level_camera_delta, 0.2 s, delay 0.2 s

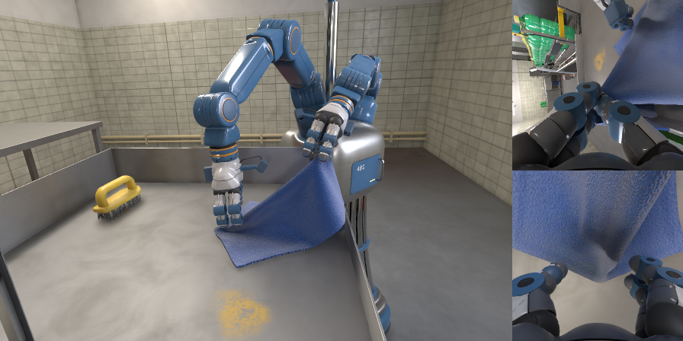R -63 293 609, 9 100 -1, -10 0 -100, 74, tips 0 -49 116, 15 48 117, -15 47 117. L 115 166 584, -49 54 -68, 9 81 58, 0, tips 0 4 115, 17 -5 118, -19 -10 120. Camera 1275, -1 32 95, 100 4 0

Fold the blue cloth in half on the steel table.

R505528502500503500501t500499500i500501500m500500500 L500500500t500491494i499507496m504513494
